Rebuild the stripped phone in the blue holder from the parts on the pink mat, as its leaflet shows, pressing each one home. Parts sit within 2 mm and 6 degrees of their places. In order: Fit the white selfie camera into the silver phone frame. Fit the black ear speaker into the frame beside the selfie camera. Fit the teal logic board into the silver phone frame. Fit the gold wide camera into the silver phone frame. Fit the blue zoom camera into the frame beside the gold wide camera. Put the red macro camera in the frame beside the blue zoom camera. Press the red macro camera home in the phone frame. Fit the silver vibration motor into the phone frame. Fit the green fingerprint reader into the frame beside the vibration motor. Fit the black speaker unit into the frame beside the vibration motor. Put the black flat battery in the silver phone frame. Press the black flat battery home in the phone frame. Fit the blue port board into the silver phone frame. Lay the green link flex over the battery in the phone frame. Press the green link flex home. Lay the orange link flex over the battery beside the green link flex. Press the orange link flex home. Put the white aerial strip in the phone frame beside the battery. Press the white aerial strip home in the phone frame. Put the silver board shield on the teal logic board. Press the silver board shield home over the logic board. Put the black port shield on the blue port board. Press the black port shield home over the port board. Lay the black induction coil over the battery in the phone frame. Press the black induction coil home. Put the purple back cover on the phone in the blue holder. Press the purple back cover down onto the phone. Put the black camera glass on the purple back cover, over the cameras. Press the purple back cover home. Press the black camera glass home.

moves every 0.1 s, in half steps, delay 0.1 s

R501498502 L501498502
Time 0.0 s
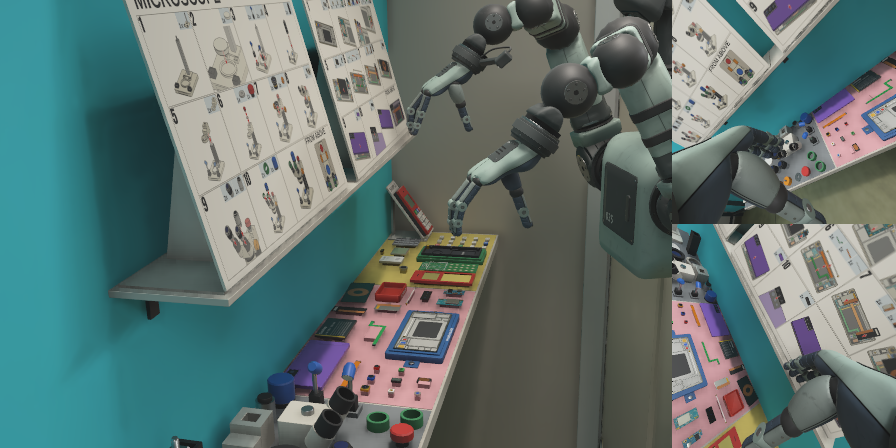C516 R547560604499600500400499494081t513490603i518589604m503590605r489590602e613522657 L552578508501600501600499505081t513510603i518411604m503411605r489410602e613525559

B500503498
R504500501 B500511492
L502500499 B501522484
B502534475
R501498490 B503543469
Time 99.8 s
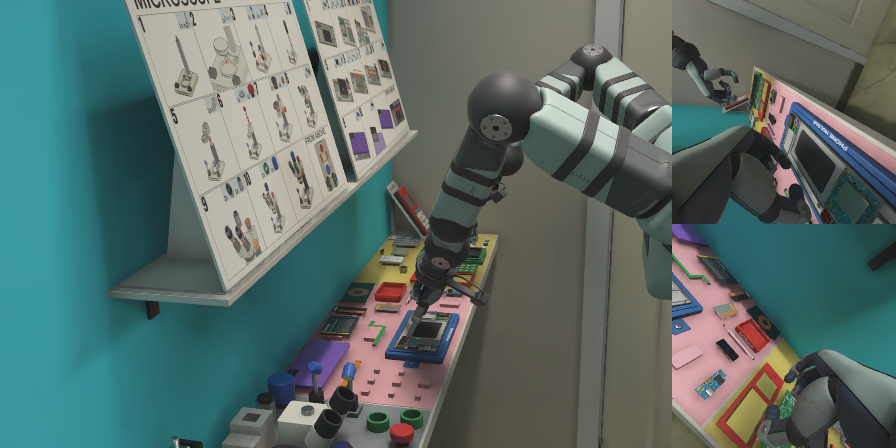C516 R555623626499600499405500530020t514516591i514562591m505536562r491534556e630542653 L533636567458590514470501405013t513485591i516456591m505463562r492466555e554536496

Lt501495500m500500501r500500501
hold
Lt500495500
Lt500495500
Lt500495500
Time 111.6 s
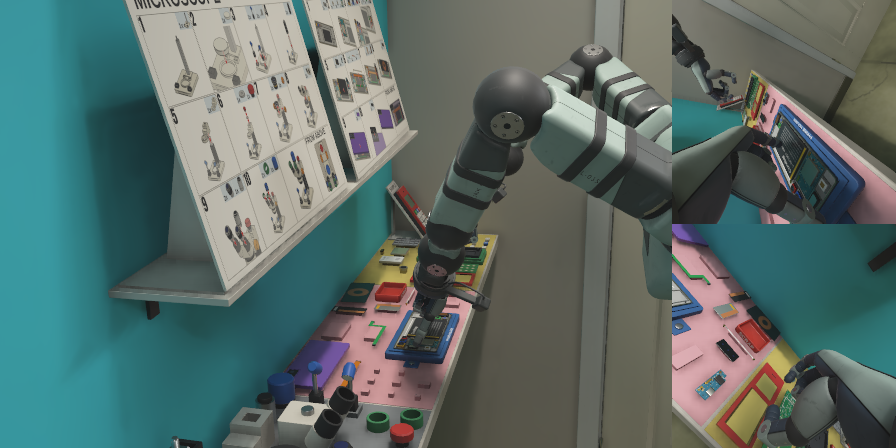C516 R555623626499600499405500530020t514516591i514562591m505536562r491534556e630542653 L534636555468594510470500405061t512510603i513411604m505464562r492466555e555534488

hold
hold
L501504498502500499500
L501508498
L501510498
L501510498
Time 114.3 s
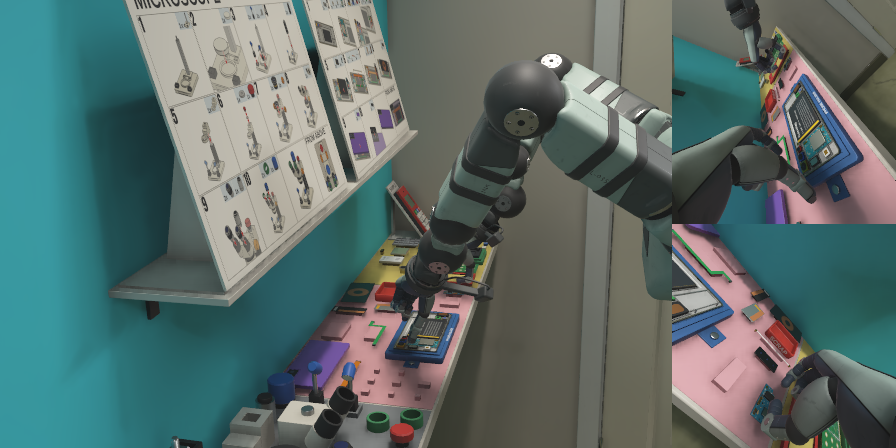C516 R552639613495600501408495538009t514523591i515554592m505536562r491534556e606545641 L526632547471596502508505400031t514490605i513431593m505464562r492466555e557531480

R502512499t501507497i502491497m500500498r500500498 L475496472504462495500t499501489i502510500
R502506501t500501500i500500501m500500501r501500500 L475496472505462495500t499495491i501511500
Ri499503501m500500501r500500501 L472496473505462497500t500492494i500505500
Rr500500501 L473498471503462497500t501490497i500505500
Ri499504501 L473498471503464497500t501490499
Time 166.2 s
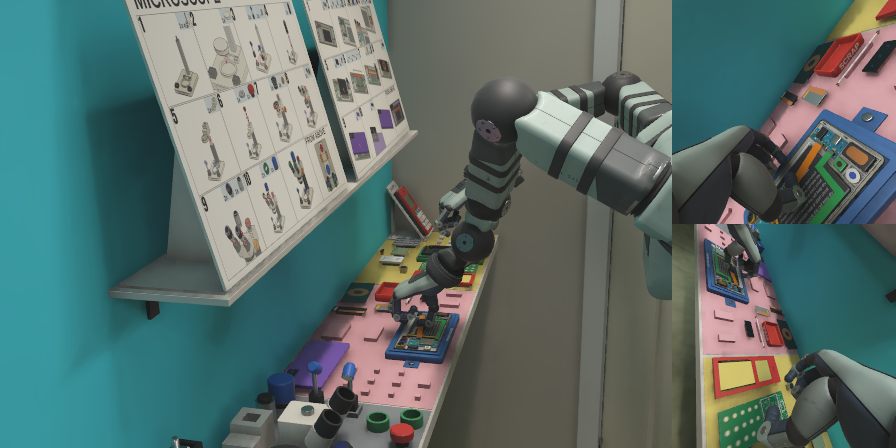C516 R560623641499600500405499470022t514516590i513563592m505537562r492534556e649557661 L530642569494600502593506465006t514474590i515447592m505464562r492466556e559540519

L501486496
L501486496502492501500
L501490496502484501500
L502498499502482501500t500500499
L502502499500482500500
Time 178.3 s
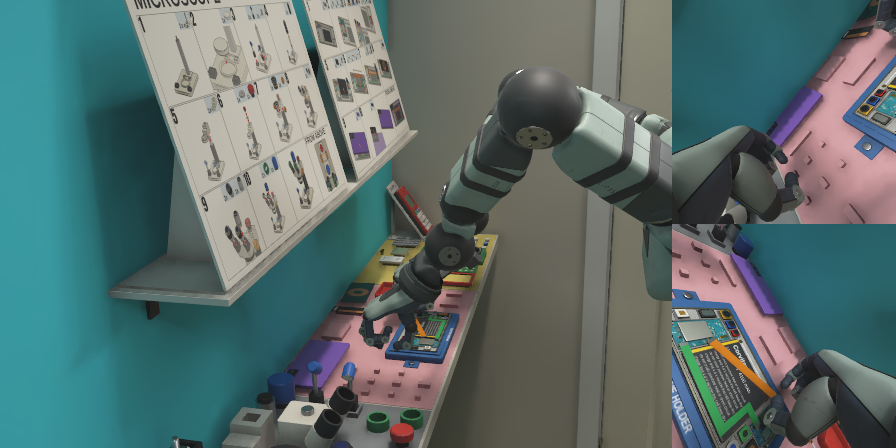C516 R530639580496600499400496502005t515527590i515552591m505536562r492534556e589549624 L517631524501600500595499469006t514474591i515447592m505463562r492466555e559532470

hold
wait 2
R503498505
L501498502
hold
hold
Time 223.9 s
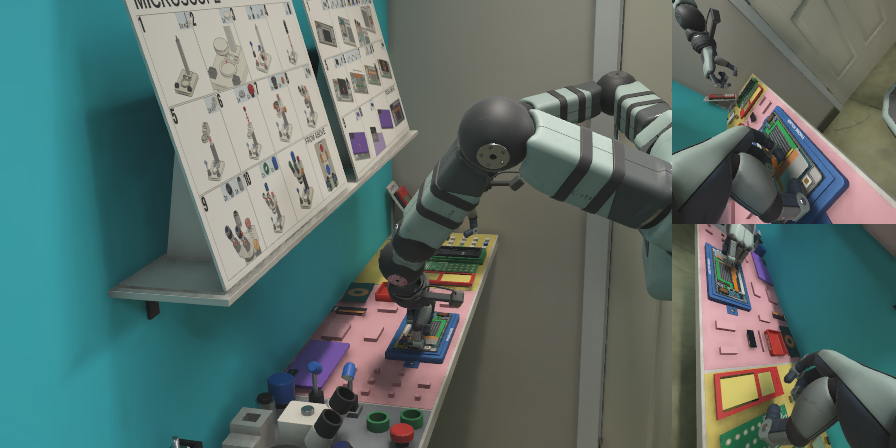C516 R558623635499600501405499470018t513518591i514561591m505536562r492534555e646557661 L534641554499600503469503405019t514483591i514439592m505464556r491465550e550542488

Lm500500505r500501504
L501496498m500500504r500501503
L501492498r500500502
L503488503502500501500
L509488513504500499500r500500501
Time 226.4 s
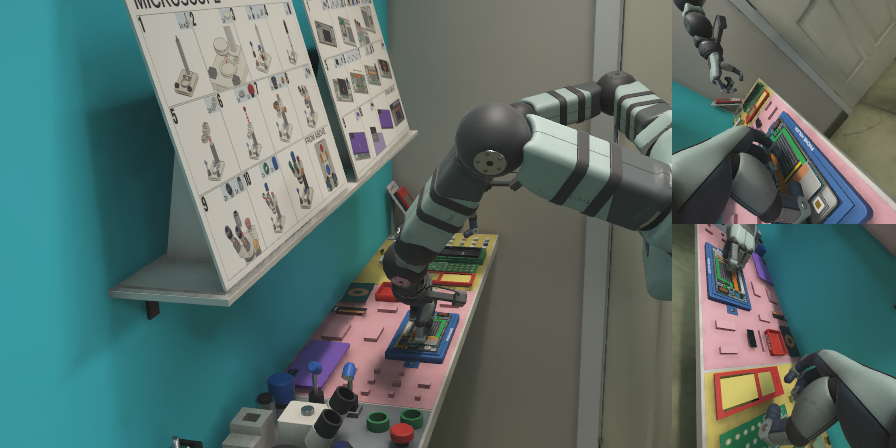C516 R558623635499600501405499470018t513518591i514561591m505536562r492534555e646557661 L535641559500600509469509405021t513484591i514438592m505464562r491466555e549544489

Lt500500499
hold
hold
hold
R487502488501494502500 L498490493500494500500
R471506477503486505500 L496480486500486500500
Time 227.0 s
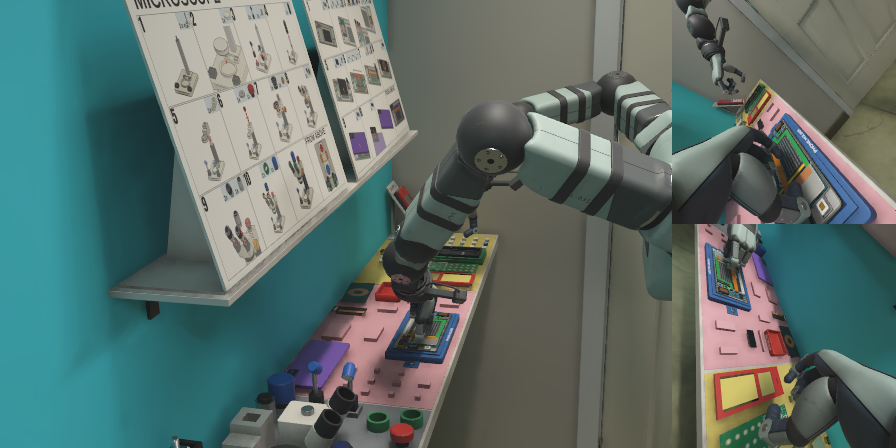C516 R558623635499600501405499470018t513518591i514561591m505536562r492534555e646557661 L535639559500600510469509405021t513484591i514438592m505464562r491466555e549544488

R454510464507476506500 L491476479500476500500
R442512456509470507500 L489480472499468498500
R435516452510468509500 L486484469499464498500
R433518450509468511500e421500478 L486486469499464498500
R435516450509466511500e420506473 L487488471498464499500
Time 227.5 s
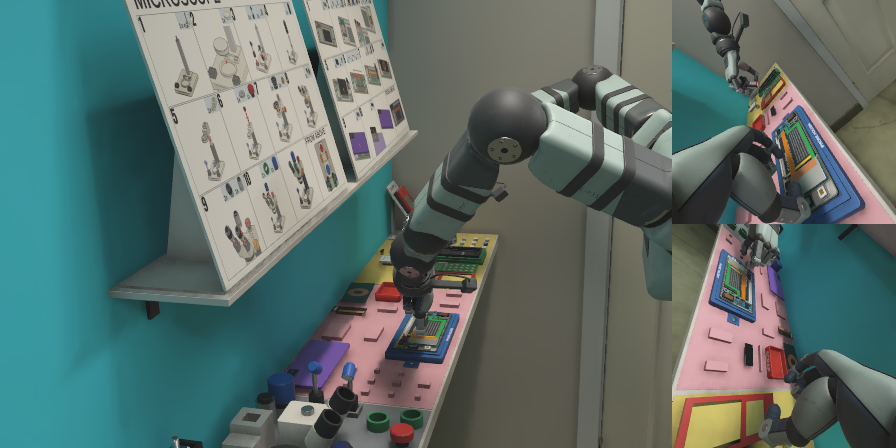C516 R543627625492599506415496447018t513518591i514561591m505536562r492534555e626553656 L532634553499600508495508400021t513484591i514438592m505464562r491466555e553538480

R436516453508468509500 L487490471498466499500
R435516452508468509500 L487490471498466499500
R433518452509468511500 L488490470499464498500
R434518454509468511500 L488492470499464498500e508494477
R436520453507466510500 L487492471498464499500
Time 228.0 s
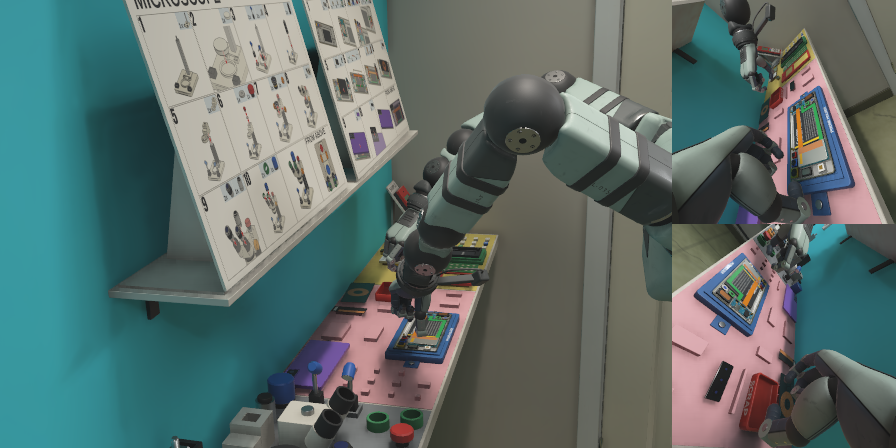C516 R527631614482598510433496426018t513518591i514561591m505536562r492534555e610554648 L529632546499600506524507403021t513484591i514438592m505464562r491466555e556535475

R435522452508466509500 L487492471498464499500
R436522455510468509500 L487494471498464499500
R436524455509468511500 L487494473499464498500
R439526458507470510500 L487494473499464498500
R455526468506478508500 L487494471498464499500
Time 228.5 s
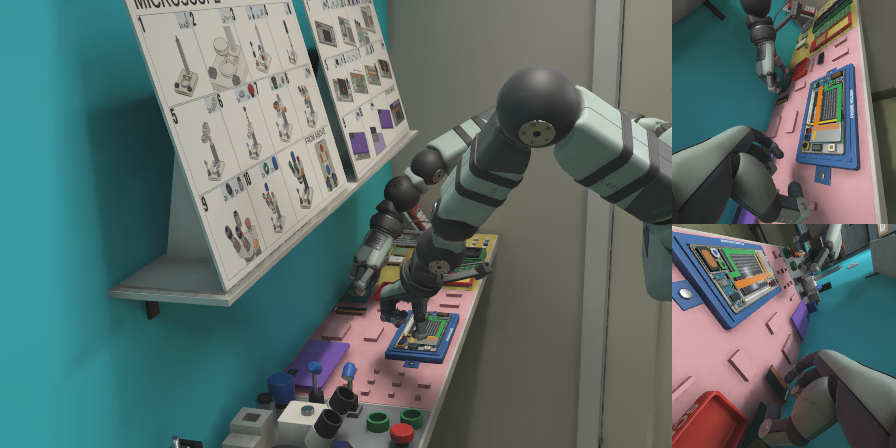C516 R508637601471595511459498409018t513518591i514561591m505536562r492534555e592560634 L525631539498600504555505417021t513484591i514438592m505464562r491466555e559532471

R474520480505486505500 L487494471498464499500
R490510491 L489494472498464499500
L489496474499466498500
L487496473499466498500
L487496473498464499500
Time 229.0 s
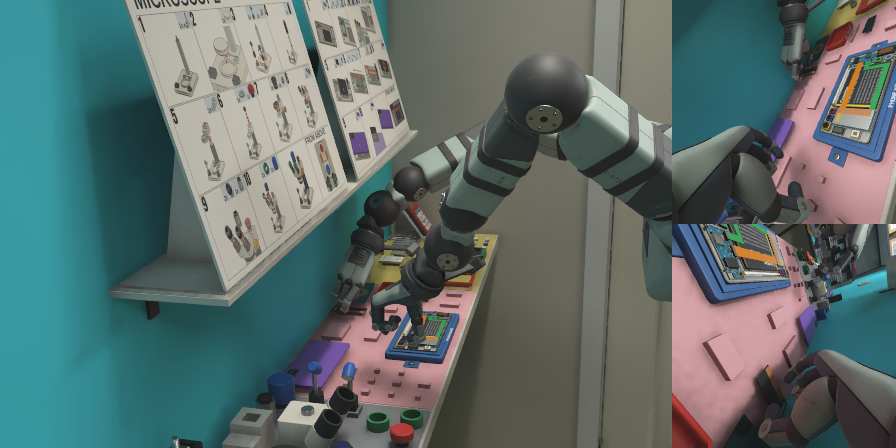C516 R501641596466594510470500405018t513518591i514561591m505536562r492534555e586566626 L521630531499600502579502439021t513484591i514438592m505464562r491466555e561528472

R502500501 L487498473496464499500
L489498474498466499500
L491500479498472499500
L494502486498482499500
L498502493498490499500
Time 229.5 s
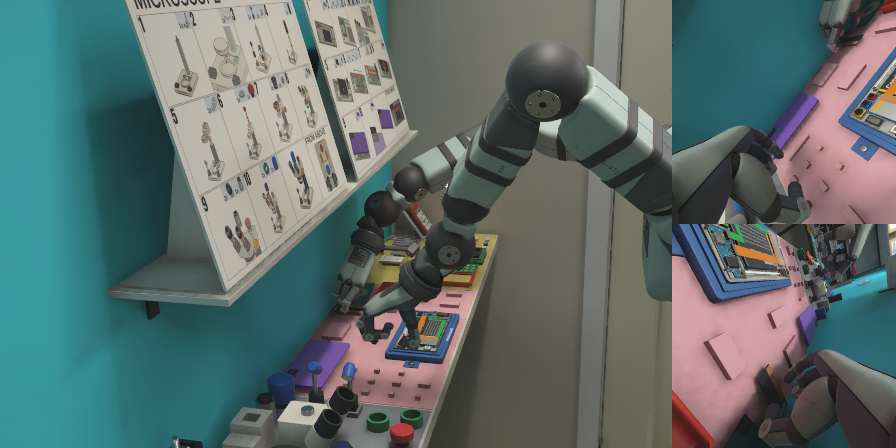C516 R501642596466594510470500405018t513518591i514561591m505536562r492534555e586566626 L517630524500600501594500466021t513484591i514438592m505464562r491466555e562526477

L501500496500496500500
hold
hold
hold
hold
R504498501 L501500502
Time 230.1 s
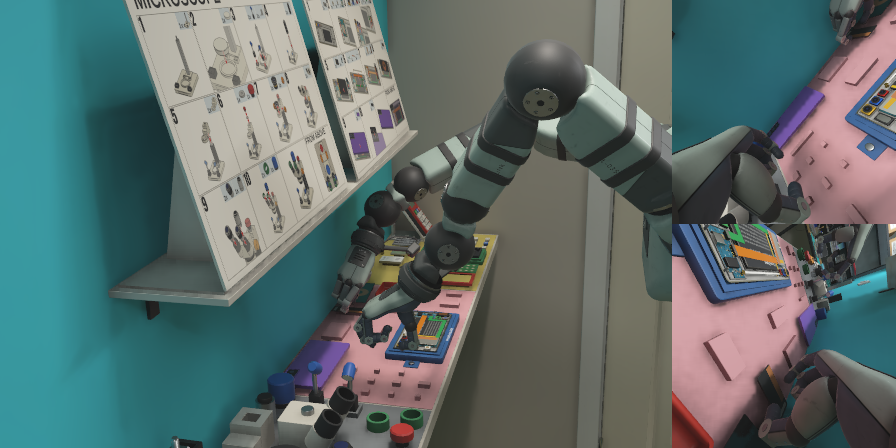C516 R501642596466594510470500405018t513518591i514561591m505536562r492534555e586566626 L517630523500600500595500470021t513484591i514438592m505464562r491466555e562526478

R503498503
hold
L504498501
hold
hold
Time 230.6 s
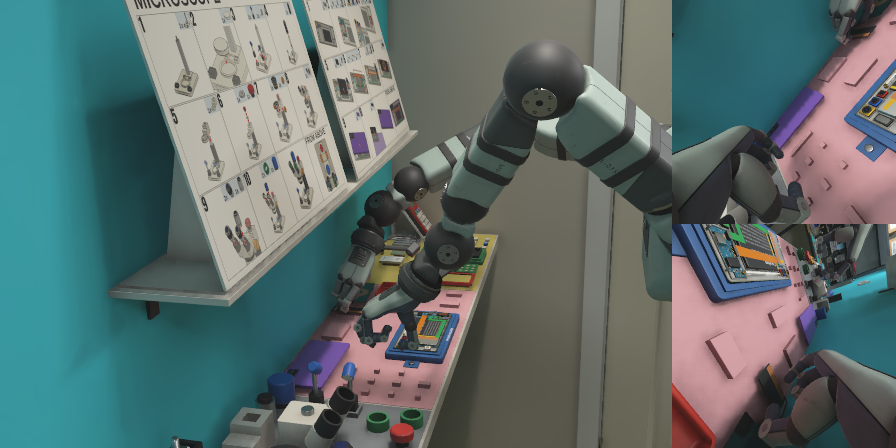C516 R501642597466594510470500405018t513518591i514561591m505536562r492534555e586566626 L517630524500600500595500470021t513484591i514438592m505464562r491466555e562526479

R504502499
R505506497498498499500
R503508497
R502506499
R502504501
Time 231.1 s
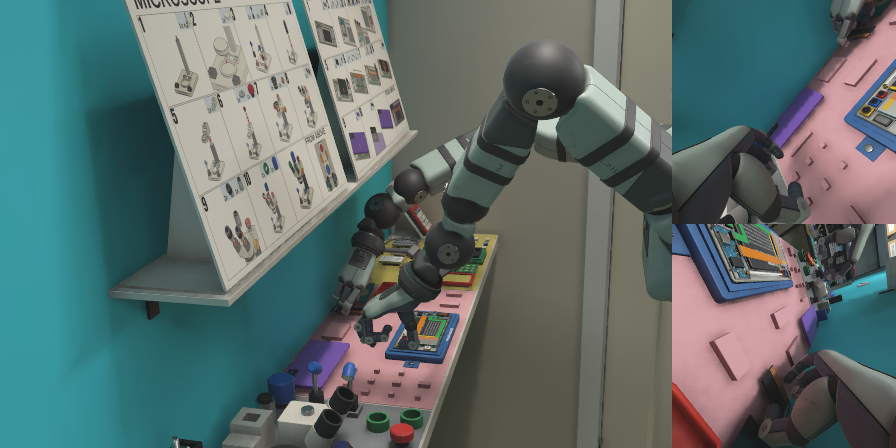C516 R501643596467594509471499404018t513518591i514561591m505536562r492534555e586567626 L517630524500600500595500470021t513484591i514438592m505464562r491466555e562526479

R502504501
hold
hold
hold
R504498499502500501500t501504499i500497500
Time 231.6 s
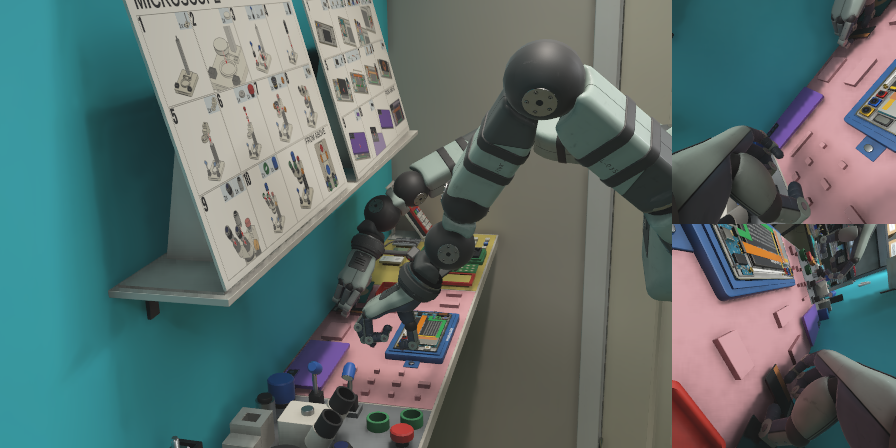C516 R501644597467594509470499404018t513518591i514561591m505536562r492534555e586567626 L517630524500600500595500470021t513484591i514438592m505464562r491466555e562526479

R504496499t501505499i500495500
hold
Ri501495500
Ri500495500
Rt500499500i500500501
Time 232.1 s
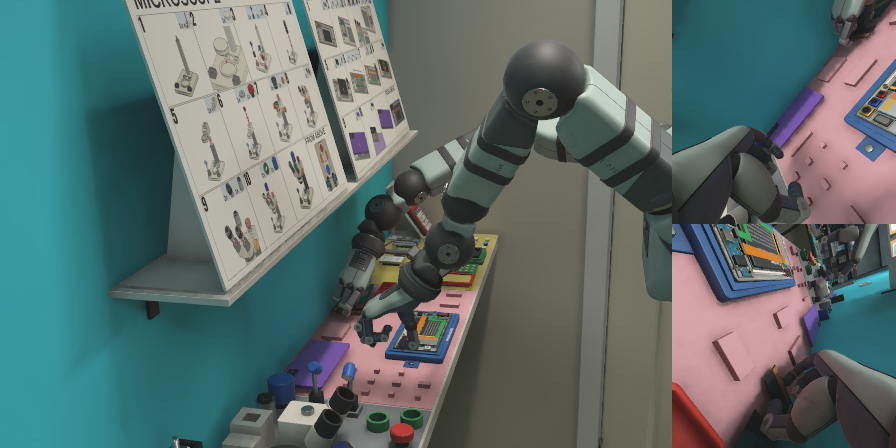C516 R501644596466594510470500404011t514522590i514556591m505536562r492534555e586567626 L517630524500600500595500470021t513484591i514438592m505464562r491466555e562526479

Ri500499499m500500499
Rt500502499i500497498m500500497r500500498
Ri501497498
Rt500504499i500496499m500500497r500500498
R502496499m500500497r500500498
R502490499i501496499r500500498
R507482496501500498500m500500497r500500498
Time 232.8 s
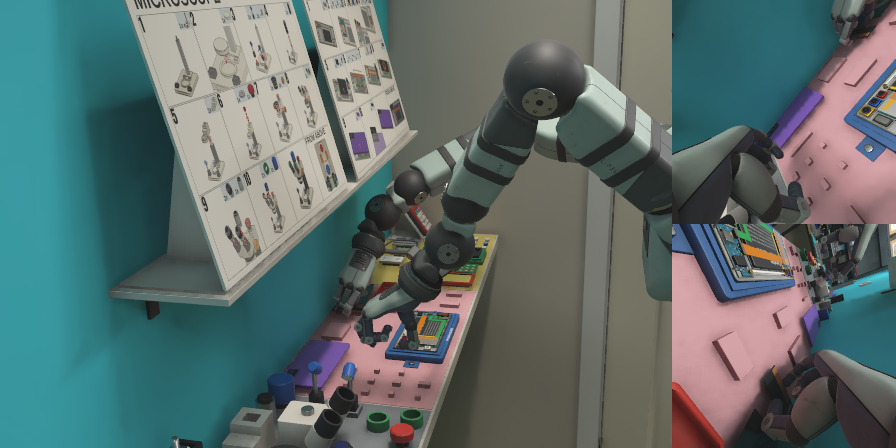C516 R501643596467594510470500404010t514523590i515555591m505536558r492534552e586566626 L517630524500600500595500470021t513484591i514438592m505464562r491466555e562526479

R519474493499500498500r500500498
R538470484498500493500i500496499r500500498
R557470477497500489500t500501500i500497500m500501500r500501498e524470526
R576474468496500486500r500501500e527468529
R586480462494500484500m500500501e530468527
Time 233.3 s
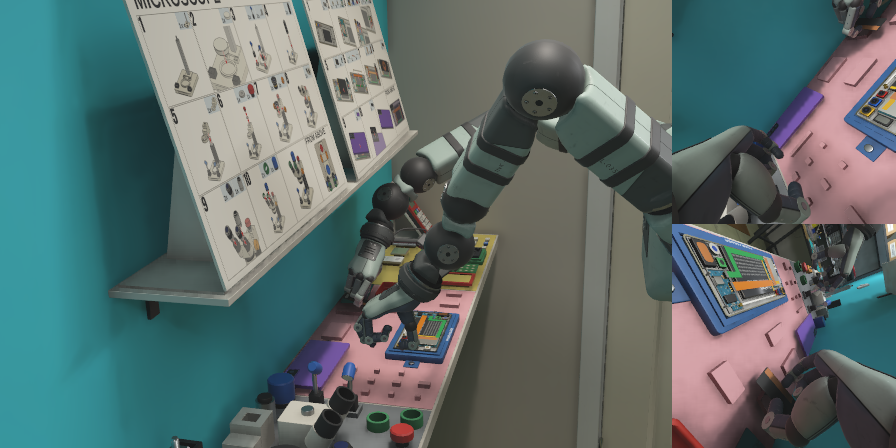C516 R508638593471595509470500404009t514524590i515554592m506536555r492535549e589560629 L517630524500600500595500470021t513484591i514438592m505464562r491466555e562526479

R593486460493502481500t501502499m500500501e528472525
R590492461495502482500i501497498e523482521
R579500464494500484500t501503498
R565510471496500486500i501496498m500500499r500500499
R545514480497500489500t500502499
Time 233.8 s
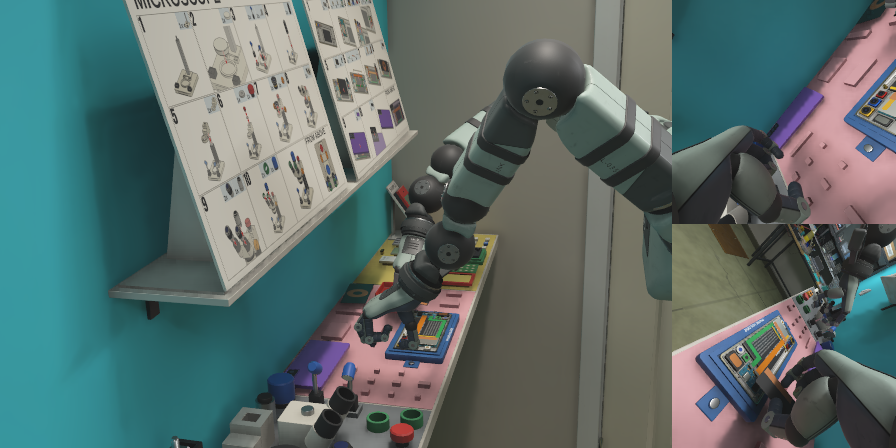C516 R531635583486599504469500405009t515524591i515553592m505537556r492535550e597553636 L517630524500600500595500470021t513484591i514438592m505464562r491466555e562526479

R526514491t500501499i500497499
R512510495m500500501r500500501
hold
hold
hold
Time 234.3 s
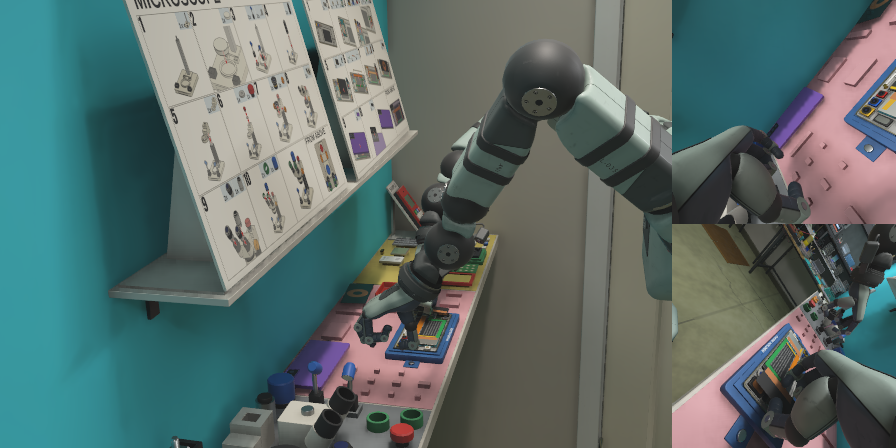C516 R538638580491600503469500405009t515524590i515554592m505537556r492535550e597554637 L517630524500600500595500470021t513484591i514438592m505464562r491466555e562526479

R502502501500498494500
R500504500498496491500
R500506500500498494500
R502508501
R502508501
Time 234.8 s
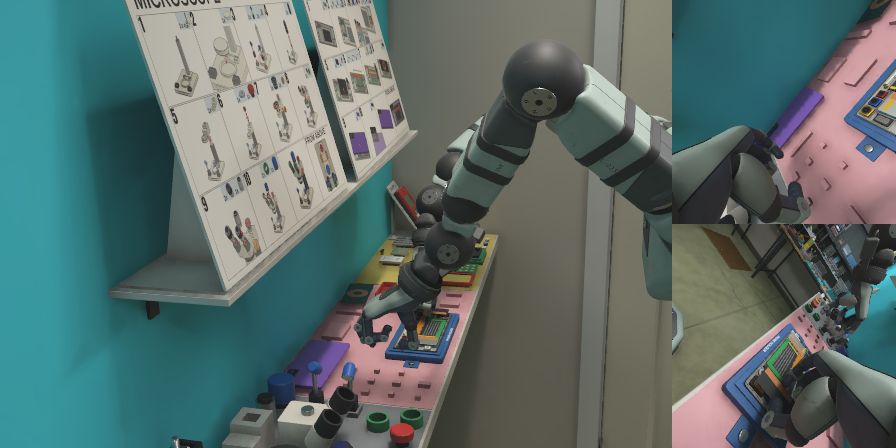C516 R538639580495600502471501404009t515524590i515554592m505537557r492535550e596554636 L517630524500600500595500470021t513484591i514438592m505464562r491466555e562526479

R502506499
R502502499
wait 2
Ri500499500
Rt500500501i500499500
Rt500499500i500501500
hold
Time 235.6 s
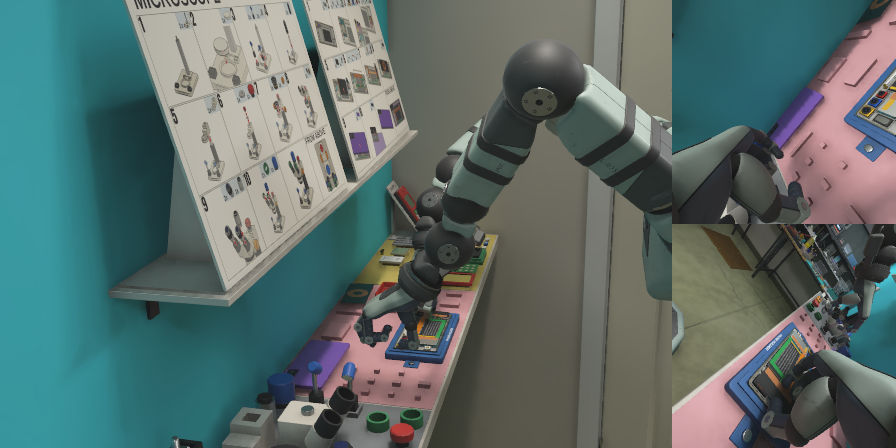C516 R538640580495600503471501404009t515524590i515553592m505537557r492535550e596555636 L517630524500600500595500470021t513484591i514438592m505464562r491466555e562526479

Rt500498500i500502500
Rt500498500i500502500
Rt499494500i499507500
Rt499493500i499508500m500500503r500499503
Rt499493500i499508500m500500504r500499504
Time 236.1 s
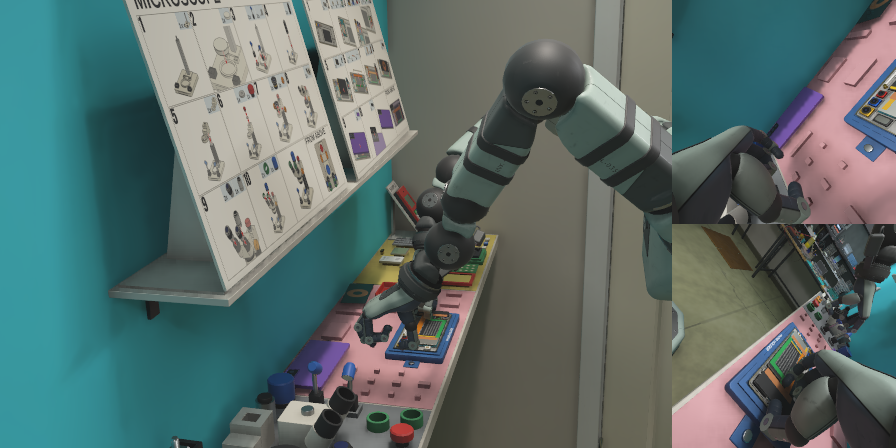C516 R538640580495600503471501404013t515521590i515556591m505537557r492535550e595555636 L517630524500600500595500470021t513484591i514438592m505464562r491466555e562526479

Rt500499500i499506500m500500504r500499504
R502496501t500502500m500500503
R502492501
R500488494498500501500i500499500r500500501
R498488485491500502500i500497500
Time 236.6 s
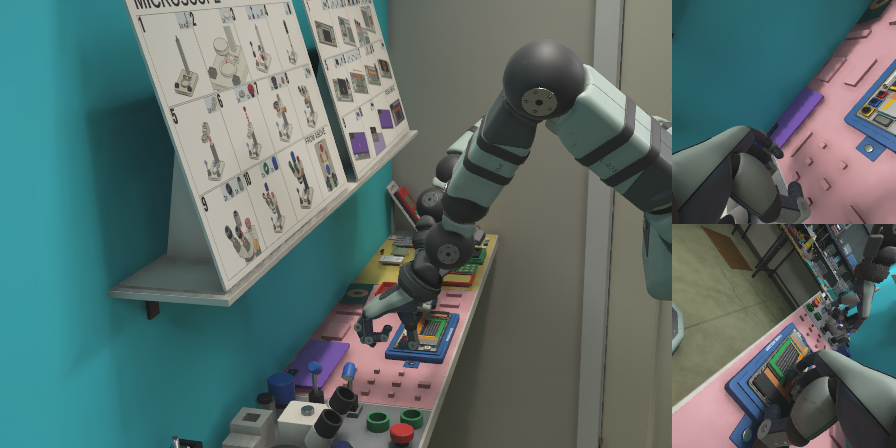C516 R538640580495600503471501404021t514517590i513565591m505537562r492534555e596555636 L517630524500600500595500470021t513484591i514438592m505464562r491466555e562526479

R497492480487500502500i500496500
R495498480487502502500
R496500484489502501500
hold
hold
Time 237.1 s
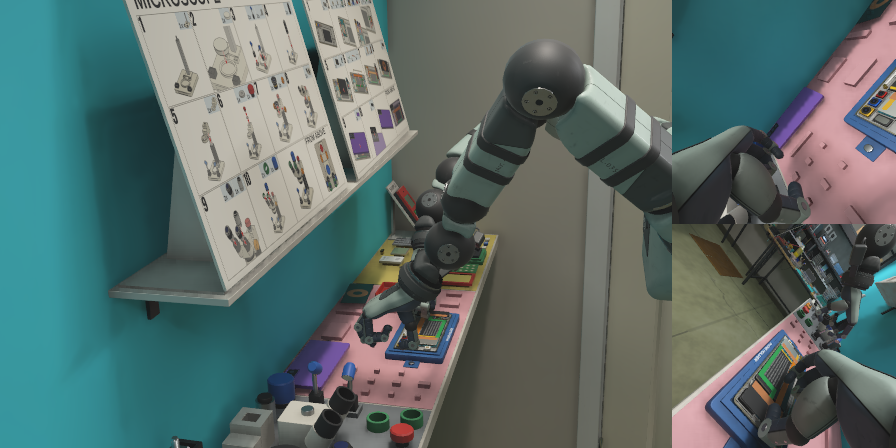C516 R536639575494600493470491405018t514518590i514561591m505537562r492534555e596558637 L517630524500600500595500470021t513484591i514438592m505464562r491466555e562526479

hold
R502504499
R502510499499500502500
R502512499
R502512501
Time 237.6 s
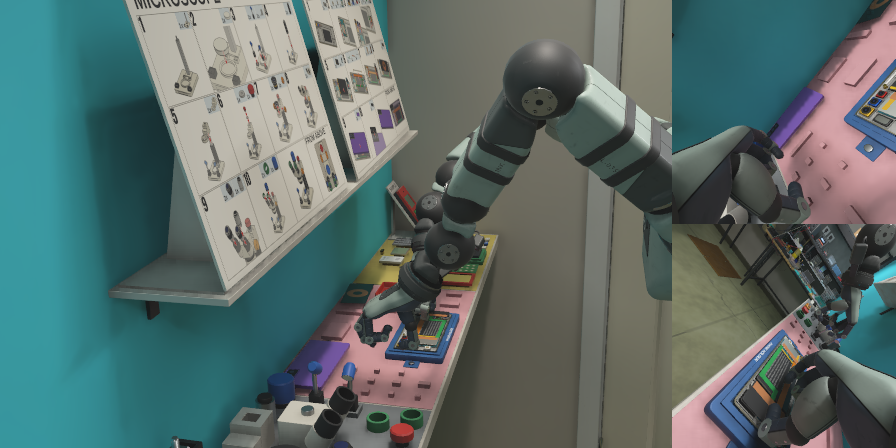C516 R536640575493599492470491405018t514518590i514561591m505537562r492534555e595558637 L517630524500600500595500470021t513484591i514438592m505464562r491466555e562526479

R504516501t500500501
R502520501
R502520499
R502516499
R502508499
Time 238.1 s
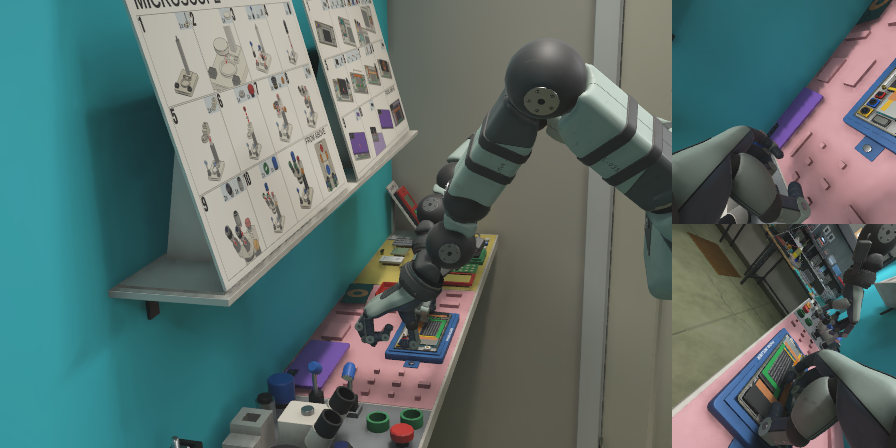C516 R536641576492599493470491405017t514519588i514561591m505537562r492534555e595559637 L517630524500600500595500470021t513484591i514438592m505464562r491466555e562526479

R502498499t500498503
R502492499t500498504
R502488499t500498504
Rt500498503
Rt500499500
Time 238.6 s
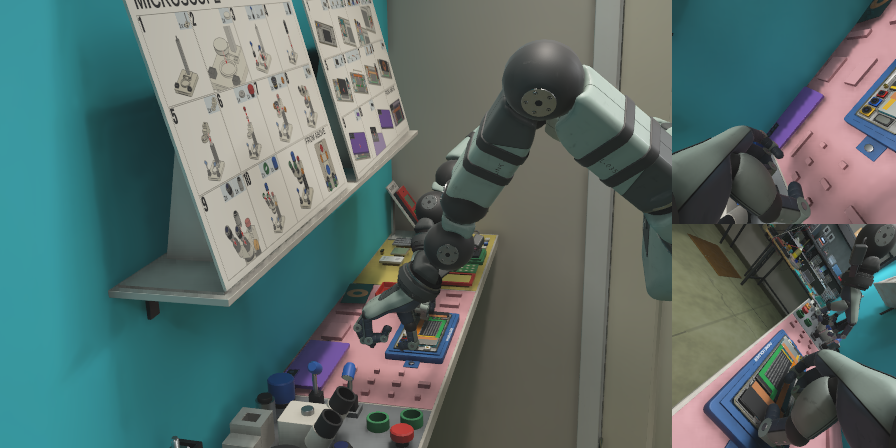C516 R536639575493599493470491405019t514517592i514561591m505537562r492534555e596558637 L517630524500600500595500470021t513484591i514438592m505464562r491466555e562526479

Rt500501498
hold
R502496499
R502482501
R502470501e506490502
R502464499e506488502
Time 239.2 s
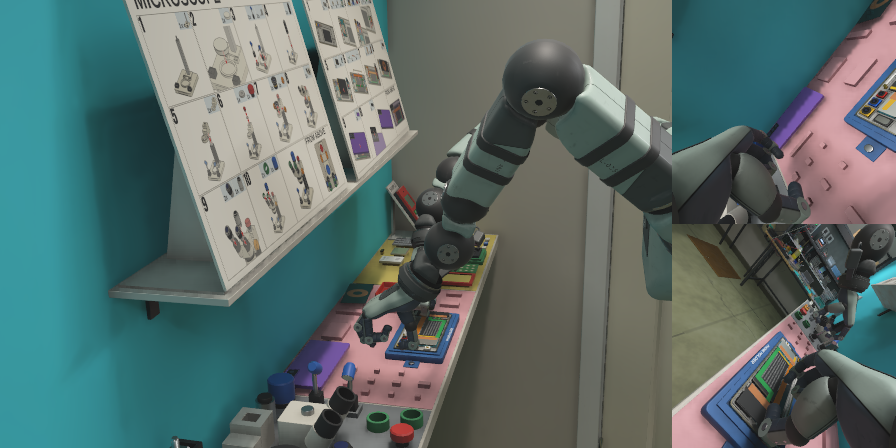C516 R536637575493599492470491405018t514518591i514561591m505537562r492534555e596557637 L517630524500600500595500470021t513484591i514438592m505464562r491466555e562526479

R502470499e504488499
R500480500e501492498
Re499498498
hold
hold
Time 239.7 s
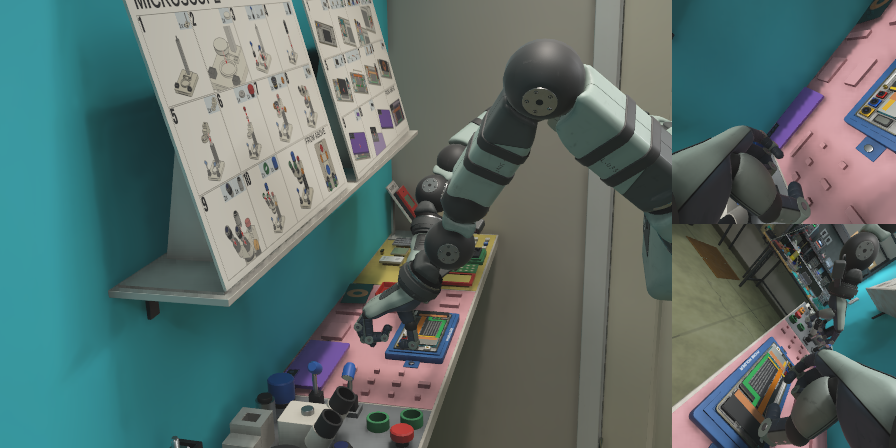C516 R536632575493599492470491405018t514518591i514561591m505537562r492534555e598554638 L517630524500600500595500470021t513484591i514438592m505464562r491466555e562526479

Ri500500501
Rt500496504i499507504m499501505r500500501
Rt500484510i500522506m499509519r499499511
Rt500468509i502539501m498539534r498519535
Rt499458497i504538495m499566525r496558538
Rt497466489i502528492m500564508r498574519
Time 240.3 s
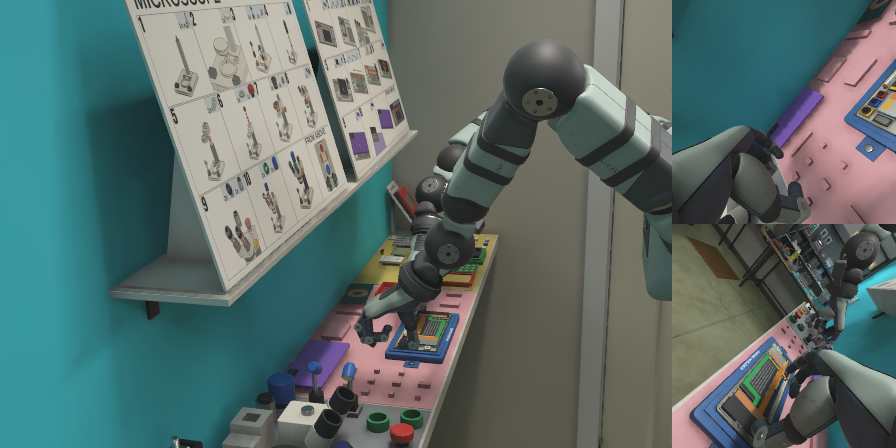C516 R536632575493599492470491405065t514496602i514591597m504556591r490540580e598554638 L517630524500600500595500470021t513484591i514438592m505464562r491466555e562526479

Rt499481489i503513495m499540494r500558498
Ri502505498r501523493
Rt501498497r501510495
R502500501502500501500t500501500i500497502m500499501r500500501
R501500502504500507500t500504503i500493505m500496504r500497503
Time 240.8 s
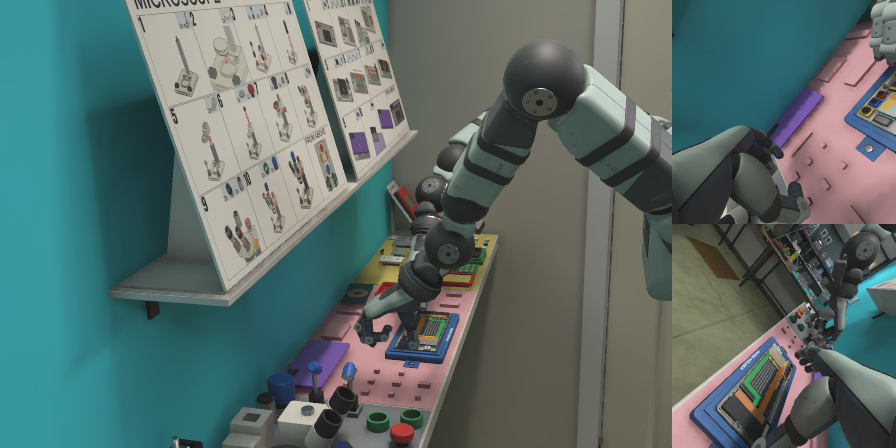C516 R536632575493599492470491405081t513469590i518610590m503610591r490608590e598554638 L517630524500600500595500470021t513484591i514438592m505464562r491466555e562526479

R498498508506498514500
R485500529509498521500t500504504i500495504m500495504r500495504
R471504552509498526500i500496503m500495504
R459508571510498522500t500502502
R452508580510498515500t500502501
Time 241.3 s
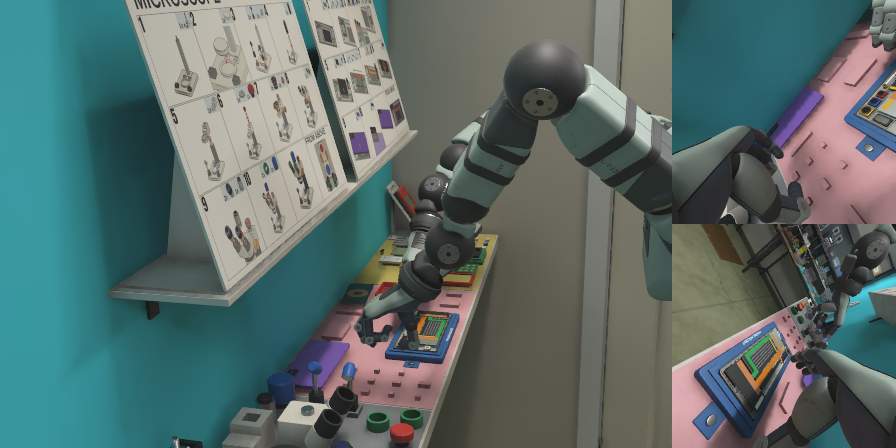C516 R531632583477597499473493404081t513474595i518602596m503603597r490602595e600553640 L517630524500600500595500470021t513484591i514438592m505464562r491466555e562526479

R450508581510498509500i500498501m500498501
R449510583507498504500t500510505i500493503m500496501
R449512583504498499500t500502501i500501500m500500499
R450516579504498493500m500501499
R453518572502498486500i500504498
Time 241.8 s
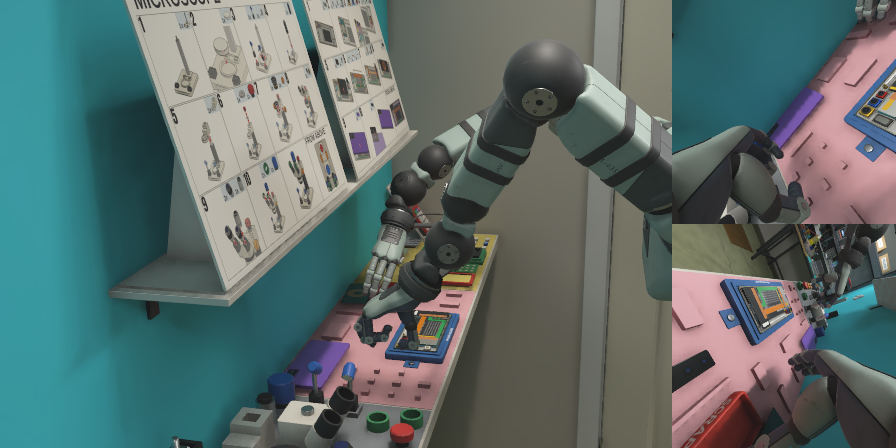C516 R517635606473596505475498403081t513480598i518599598m503600598r490602595e597557639 L517630524500600500595500470021t513484591i514438592m505464562r491466555e562526479

R457518563499498481500t500498499m500501500
R471516544497500480500
R485512523497500482500
L502498499
hold
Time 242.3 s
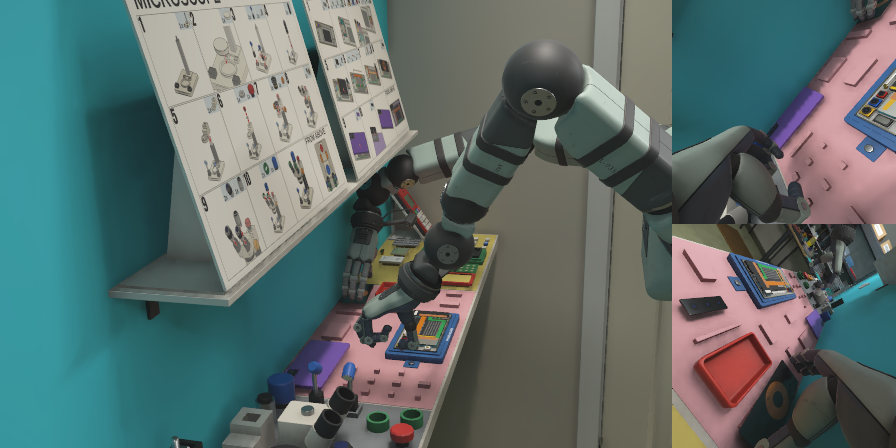C516 R509640618489599503477500403081t513478596i518601597m503602598r490602595e586570627 L517630524500600500595500470021t513484591i514438592m505464562r491466555e562526479

hold
hold
R502504494498502499500
R501508490
R503510490
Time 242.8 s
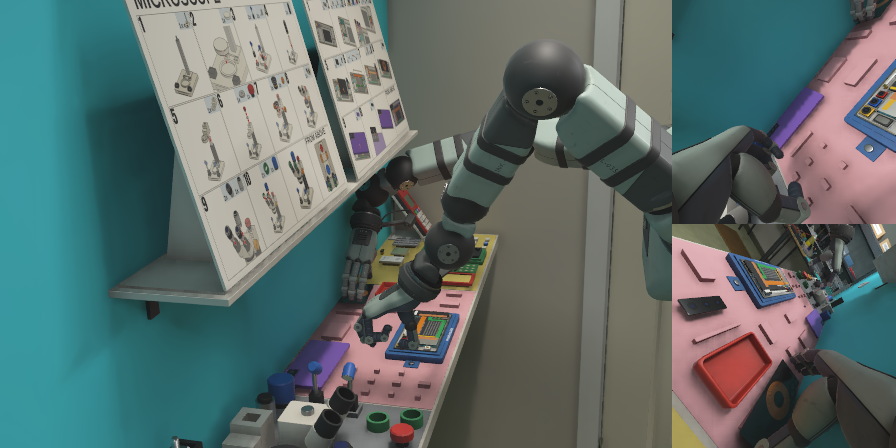C516 R509641617489599502476499403081t513478596i518601597m503602598r490602595e585572626 L517630524500600500595500470021t513484591i514438592m505464562r491466555e562526479

R504508495500502500500
R504506499
R504504501
hold
hold
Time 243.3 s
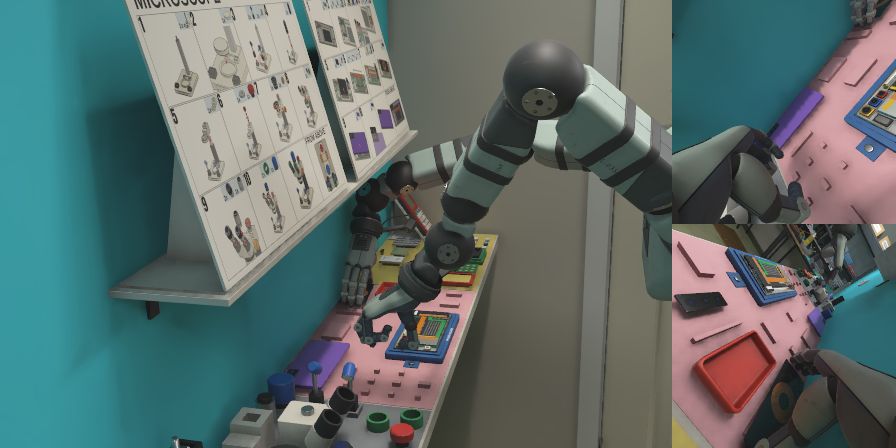C516 R509643617489599502475499403081t513478596i518601597m503602598r490602595e585573626 L517630524500600500595500470021t513484591i514438592m505464562r491466555e562526479

hold
hold
hold
R505498497
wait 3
Rt500503502i500497502m500497502r500496502
Rt500505503i500495503m500495503r500495503
Ri500495503m500495503r500495503
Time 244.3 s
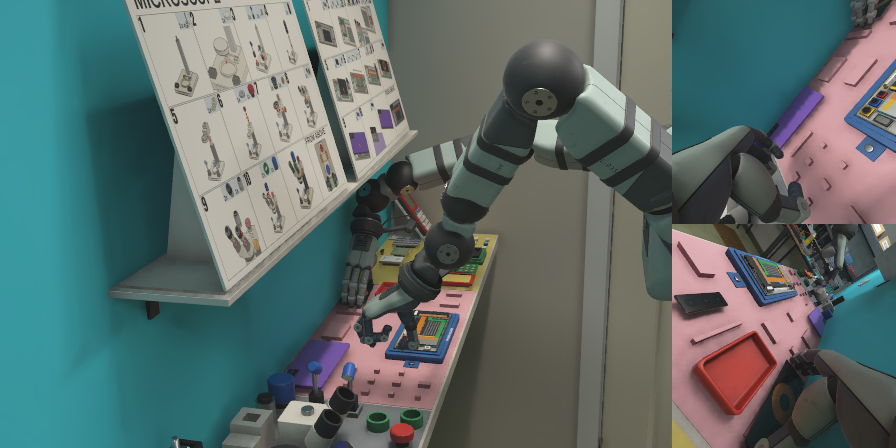C516 R509643616489599502475499403081t513479597i518600598m503600599r490600596e585573626 L517630524500600500595500470021t513484591i514438592m505464562r491466555e562526479

Ri500496503m500495503r500496503
Rt500500501i500499501m500498502r500496503
Rt500498499i500501500m500501500
R504500499t500499499i500501499m500501499r500499500
Rt500502500i500498500m500498500r500498501
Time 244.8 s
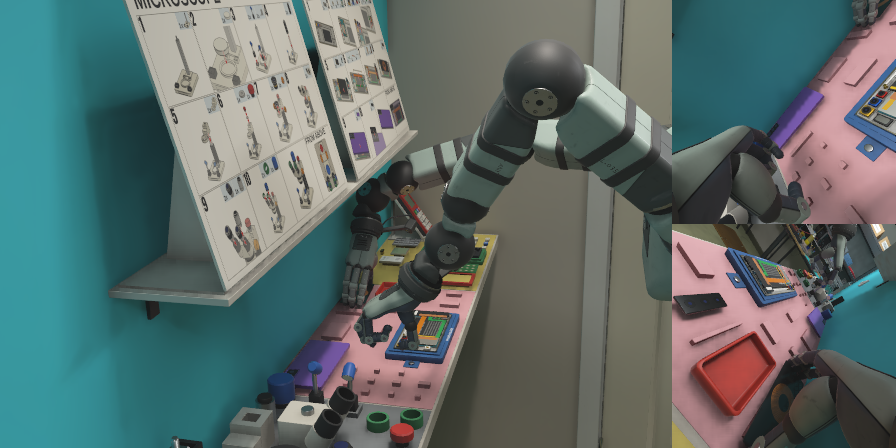C516 R509643616489599502475499403081t513480598i518597600m503597601r490595600e585573626 L517630524500600500595500470021t513484591i514438592m505464562r491466555e562526479

Ri500498501
Rr500499500
Rr500498501
Rm500499501
Rr500499500
R504496499r500498501
R504494499
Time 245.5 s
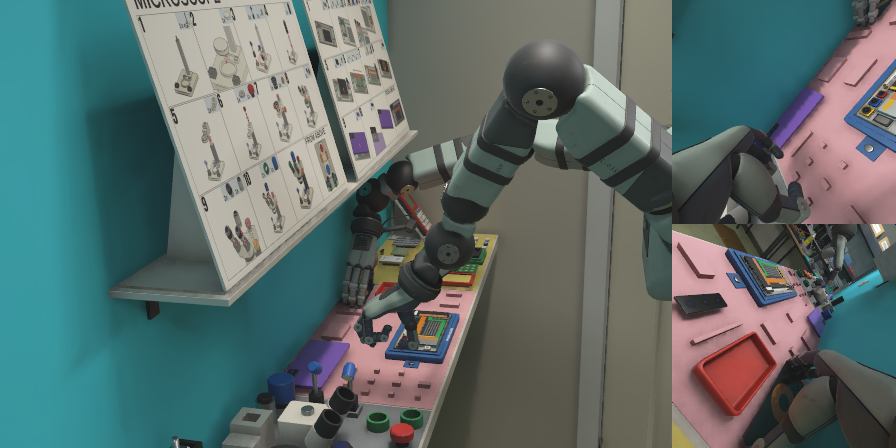C516 R509643616489599502475499403081t513482599i518596600m503597602r489595600e585572626 L517630524500600500595500470021t513484591i514438592m505464562r491466555e562526479

R502494499
R500494492501500502500
R495492480503500505500
R491488464504500509500
R489486443504500514500r500498501
